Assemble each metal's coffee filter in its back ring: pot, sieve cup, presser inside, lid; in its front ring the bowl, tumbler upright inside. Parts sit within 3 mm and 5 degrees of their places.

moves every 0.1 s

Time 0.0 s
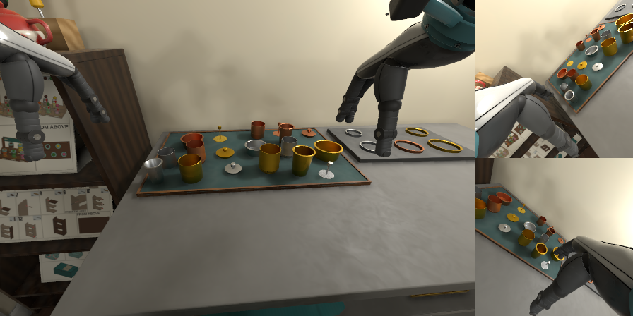C533 R548531317500600500505500600096t515488623i521606624m504606625e608510264 L440529311500600500495500400096t515512623i521394624m504394625e380515259 E503533

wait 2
R500501500 L500501500
Re501498499 Le499498499
hold
R500500500e501495497 L500500500e499495496
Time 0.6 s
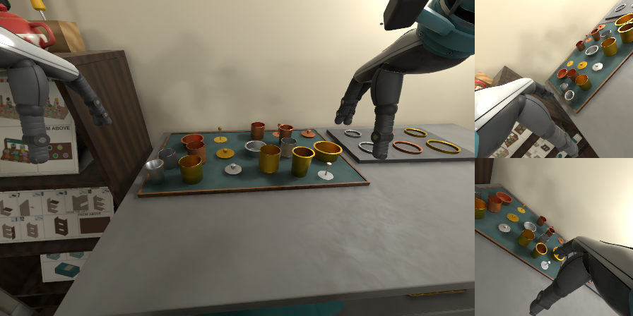C533 R548532317500600500505500600096t515488623i521606624m504606625e609511264 L440530312500600500495500400096t515512623i521394624m504394625e380516259 E503533

Re501495497 Le498494496
hold
Re501492496 Le498492494
Re502491495 Le497490493
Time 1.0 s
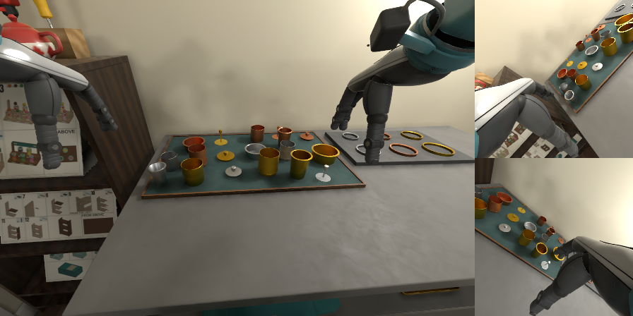C532 R547535319500600500506500600096t515488623i521606624m504606625e608511264 L440533315500600500494500400096t515512623i521394624m504394625e378516261 E503533

Re502489494 Le497488493
R500501499e502490495 L500501499e497489493
Re501490495 Le498489493
Re501489495 Le498489493
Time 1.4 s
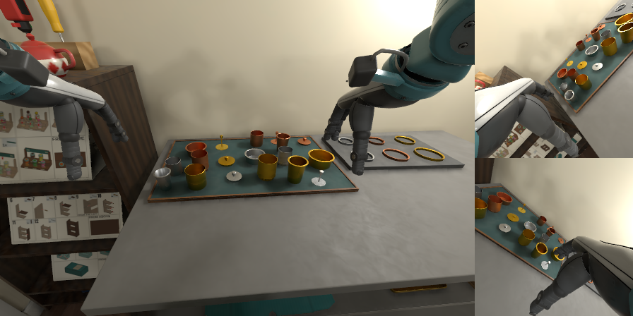C533 R549543324500600500506500600096t515488623i521606624m504606625e610514267 L441541321500600500494500400096t515512623i521394624m504394625e379519264 E503533

Re501488494 Le498488494
Re501486494 Le498485493
Re501486494 Le498483492
Re500485494 Le498483492
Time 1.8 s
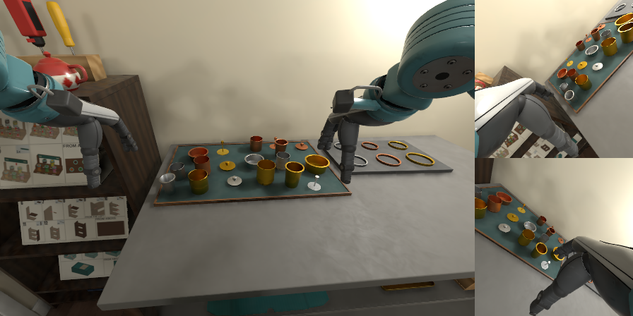C533 R547552331500600500505500600096t515488623i521606624m504606625e609518271 L440551326500600500495500400096t515512623i521394624m504394625e377523266 E503533

Re500485494 Le499484493
Re500487495 Le499485494
Re500487495 Le499485494
Re499486495 Le499483494
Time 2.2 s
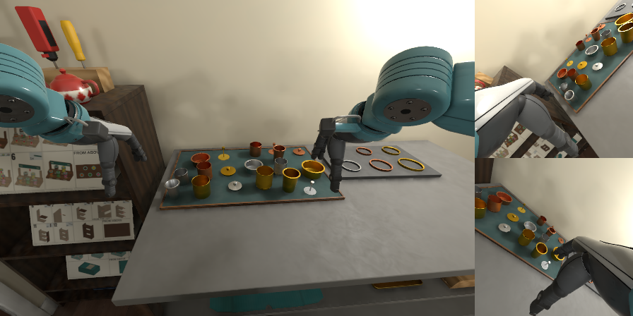C533 R549563333500600500506500600096t515488623i521606624m504606625e610523271 L441562329500600500494500400096t515512623i521394624m504394625e377527267 E503533

Re499485495 Le500484495
Re499486496 Le500484496
Re499487496 Le500484496
Re499487496 Le500484496
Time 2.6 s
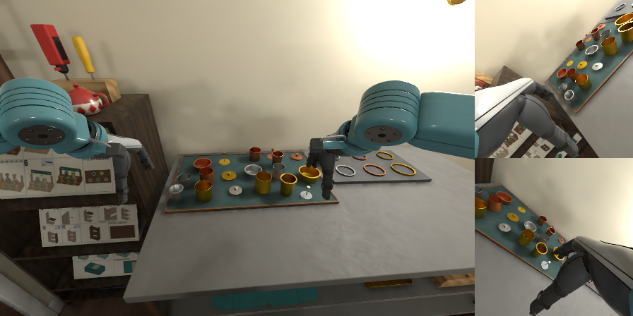C533 R549571337500600500506500600096t515488623i521606624m504606625e610525273 L442569333500600500494500400096t515512623i521394624m504394625e378527269 E503533

Re498487496 Le501485496
R500500500e498487496 Le501485496
R500499500e498486496 Le501483497
Re498485496 L500500499e501482497
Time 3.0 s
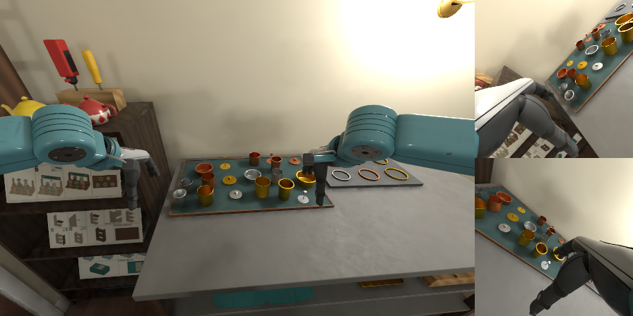C533 R550576340500600500506500600096t515488623i521606624m504606625e610525275 L442575336500600500494500400096t515512623i521394624m504394625e379526271 E503533

Re497487497 Le502484497
R500500500e497487497 L500499500e502485498
Re497488498 Le502486499
Re498490498 Le502488499
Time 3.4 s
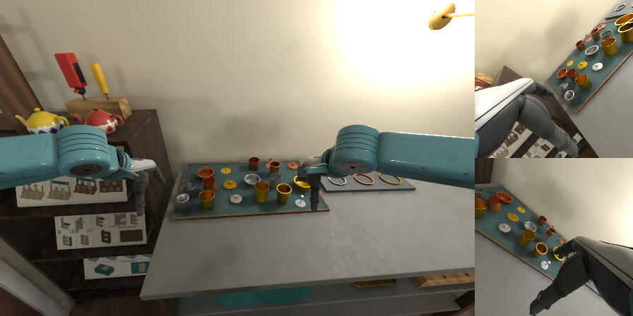C532 R550594347500600500505500600096t515488623i521606624m504606625e610538281 L443593341500600500495500400096t515512623i521394624m504394625e381538275 E503533

R500500500e498492498 Le501491499
R500498500e497492499
Re498493499 Le501492499
hold
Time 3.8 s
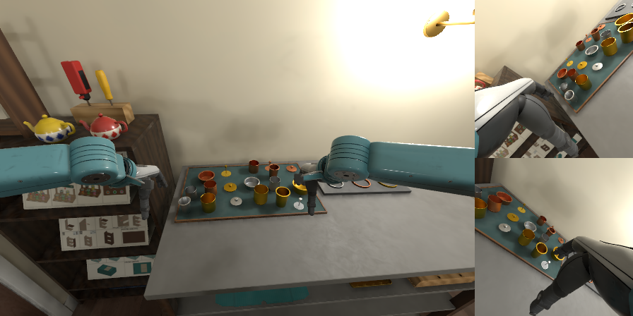C533 R552597346500600500505500600096t515488623i521606624m504606625e611538280 L445596342500600500495500400096t515512623i521394624m504394625e384538275 E503533

Re499495499 Le501494500
R500499500 L500499500
Re499496499 Le501495500
hold
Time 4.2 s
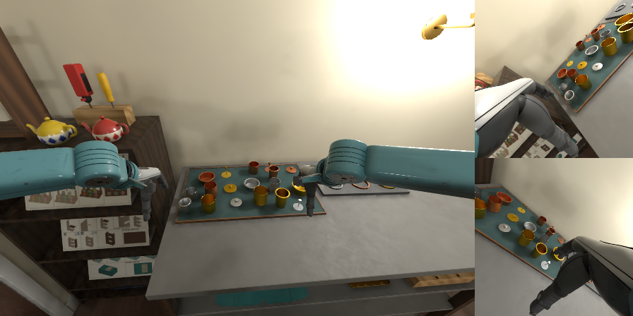C533 R550596350500600500506500600096t515488623i521606624m504606625e608536283 L443595346500600500494500400096t515512623i521394624m504394625e381535280 E503533

hold
hold
hold
hold
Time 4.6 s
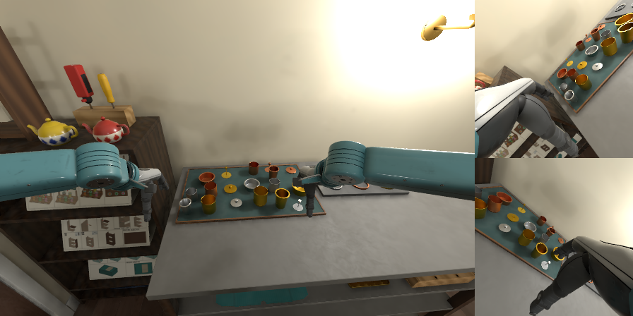C533 R549596349500600500506500600096t515488623i521606624m504606625e607535282 L442595345500600500494500400096t515512623i521394624m504394625e381534279 E503533

R500498500 L500498500
Re501501500 L500498500e499502500
Re502504500 Le498505500
Re503508501 Le498509500
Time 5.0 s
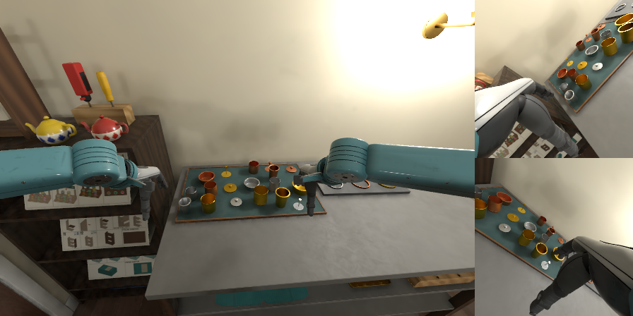C533 R550596350500600500506500600096t515488623i521606624m504606625e608535283 L443594346500600500494500400096t515512623i521394624m504394625e381535279 E503533

Re503509501 Le498510501
Re503510501 Le497512501
R500498500e503509501 Le498512501
Re503510502 Le498513501
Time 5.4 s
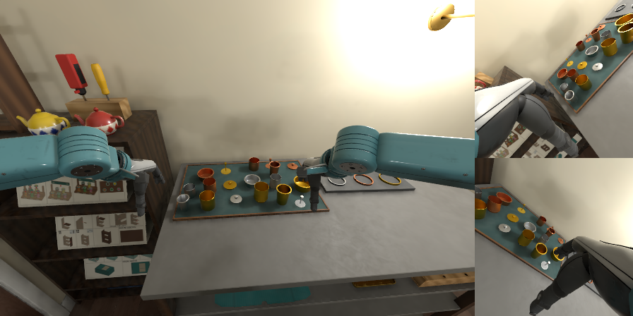C532 R550595347500600500505500600096t515488623i521606624m504606625e610539281 L442593342500600500495500400096t515512623i521394624m504394625e381539275 E503533

R500500500e502510502 L500500500e498512502
R500501500e501507502 Le499510501
Re501505501 L500500500
hold
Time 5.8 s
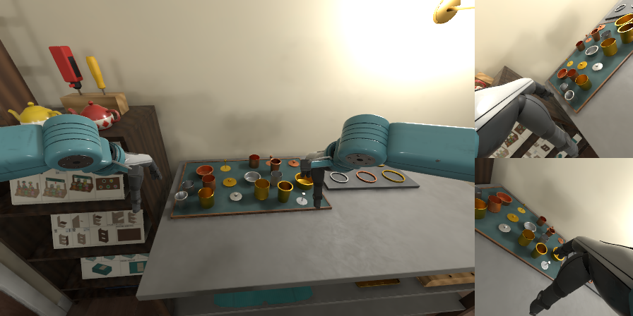C533 R551585345500600500504500600096t515488623i521606624m504606625e611532280 L443583339500600500496500400096t515512623i521394624m504394625e381533272 E503533

hold
hold
hold
B500499502
B502495508
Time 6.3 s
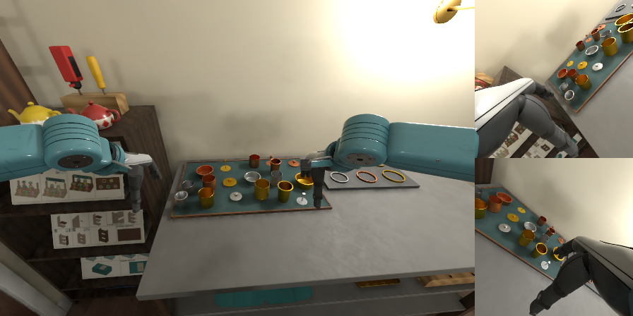C533 R551584345500600500504500600096t515488623i521606624m504606625e611532280 L443583339500600500496500400096t515512623i521394624m504394625e381533272 E503533

B505490518
B508484530
B510478541
B512472550
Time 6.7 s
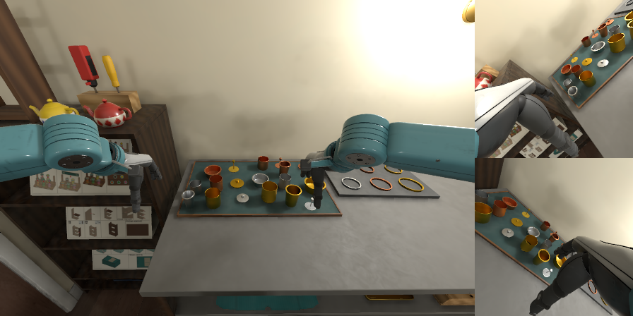C533 R548581346500600500504500600096t515488623i521606624m504606625e609528282 L440580340500600500496500400096t515512623i521394624m504394625e379529273 E503533

B515468558
B517465565
B519462570
B520459574
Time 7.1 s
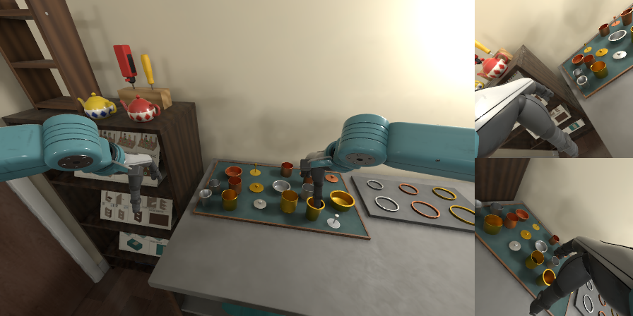C533 R546585346500600500502500600096t515488623i521606624m504606625e609533282 L439584338500600500498500400096t515512623i521394624m504394625e379534270 E503533

B521458577
B521458579
B521459578
B520460575
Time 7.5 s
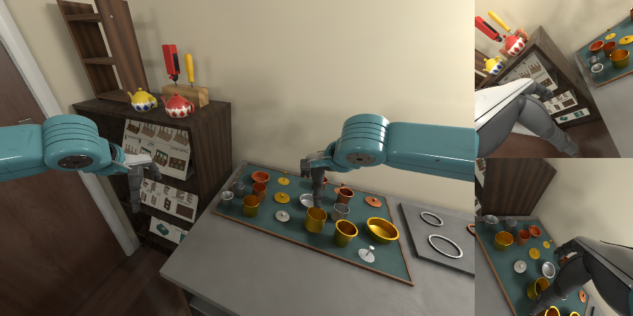C533 R548583347500600500503500600096t515488623i521606624m504606625e610531283 L440582339500600500497500400096t515512623i521394624m504394625e380532271 E503533

B519461571
B517464566
B515468559
B513472551
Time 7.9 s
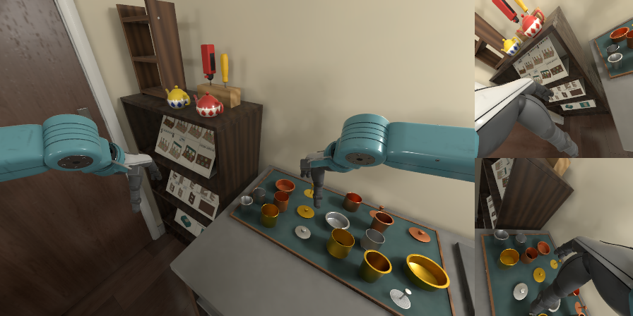C533 R549584347500600500503500600096t515488623i521606624m504606625e610532283 L441583340500600500497500400096t515512623i521394624m504394625e380533272 E503533

B511477542
B508483532
B505489521
B502495510
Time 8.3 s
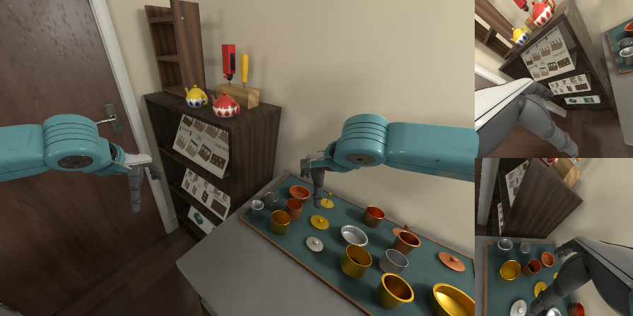C533 R551583344500600500505500600096t515488623i521606624m504606625e611530280 L443581339500600500495500400096t515512623i521394624m504394625e381531272 E503533

hold
hold
hold
hold
E496501
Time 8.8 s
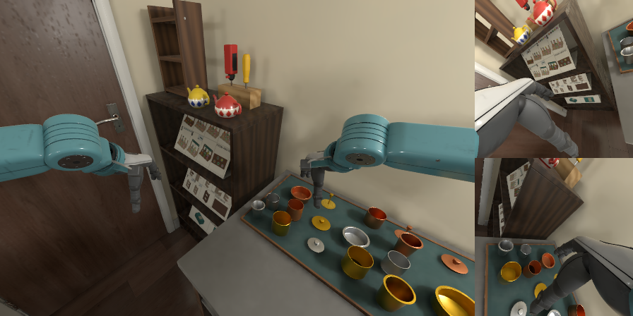C533 R551583344500600500505500600096t515488623i521606624m504606625e611530279 L443581339500600500495500400096t515512623i521394624m504394625e381531272 E503533

E478505
E449511
E415519
E386525
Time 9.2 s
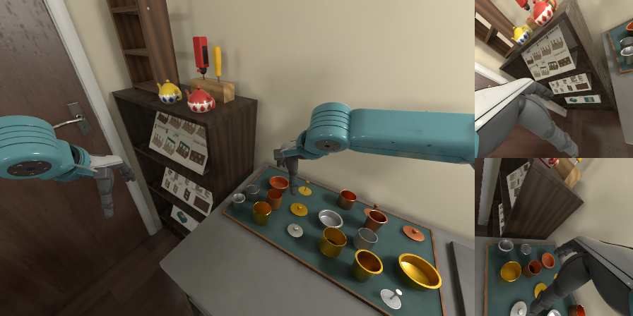C535 R537581347500600500492500600096t515488623i521606624m504606625e606529290 L431580327500600500508500400096t515512623i521394624m504394625e378530253 E493535

E369529
E366529
E378527
E403521
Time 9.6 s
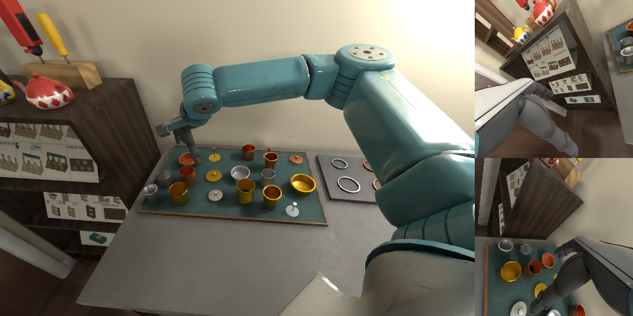C542 R466582350500600500442500582096t515488623i521606624m504606625e554529336 L384580279500600500558500418096t515512623i521394624m504394625e376530189 E461542

E438514
hold
hold
hold
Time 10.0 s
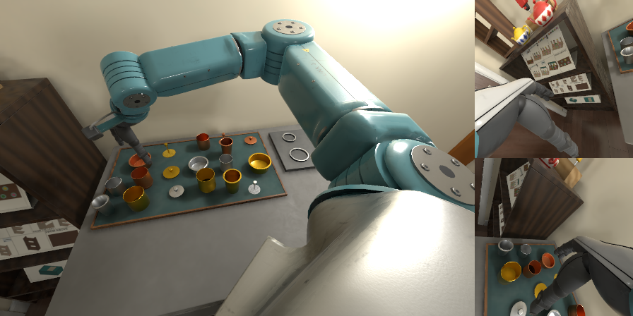C545 R433577334500600500422500563096t515488623i521606624m504606625e521525345 L374576244500600500578500437096t515512623i521394624m504394625e391526155 E448545

hold
hold
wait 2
Re500513502
Re499526503
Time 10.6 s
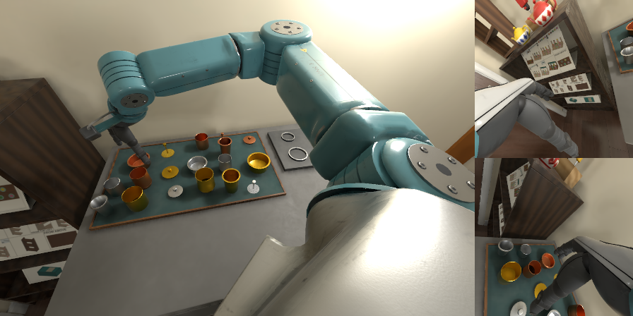C545 R432577334500600500422500562096t515488623i521606624m504606625e520526345 L373576243500600500578500438096t515512623i521394624m504394625e391526154 E448545

R500501500e499535503
Re495537500
Re494537498
Re494537496
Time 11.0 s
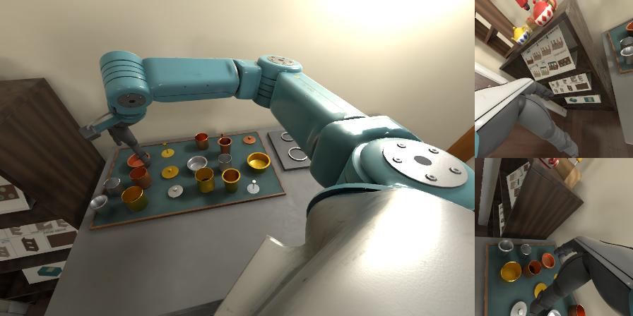C545 R432577334500600500422500562096t515488623i521606624m504606625e519541345 L373576243500600500578500438096t515512623i521394624m504394625e391526154 E448545

Re493537494
R500500500e491537491
Re489537488
Re487537485
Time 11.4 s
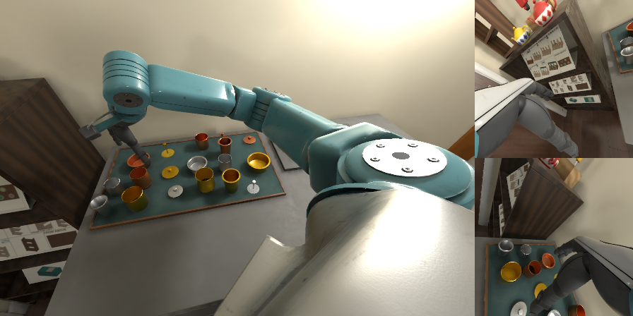C545 R432577334500600500422500562096t515488623i521606624m504606625e515556342 L373576243500600500578500438096t515512623i521394624m504394625e391526154 E448545

Re486536482
Re484535480
Re483533477
Re481531474
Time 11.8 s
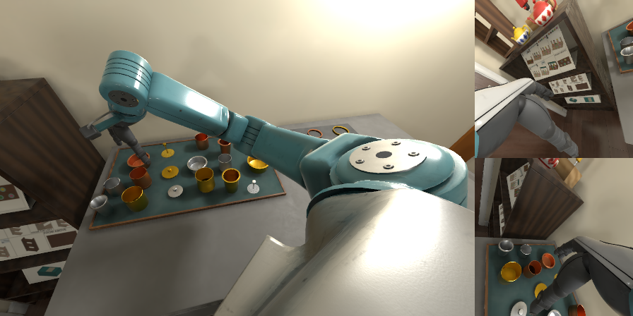C545 R432577334500600499422500562096t515488623i521606624m504606625e509571334 L373576243500600500578500438096t515512623i521394624m504394625e391526154 E448545

Re480528471
Re479525469
Re479522467
Re482516472
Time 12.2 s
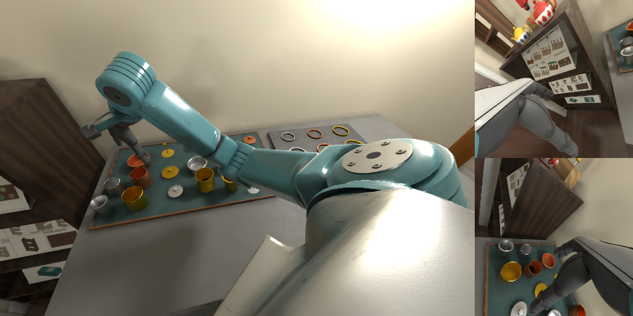C545 R432577334500600499422500562096t515488623i521606624m504606625e500582321 L373576243500600500578500438096t515512623i521394624m504394625e391526154 E448545

R500500500
hold
hold
hold
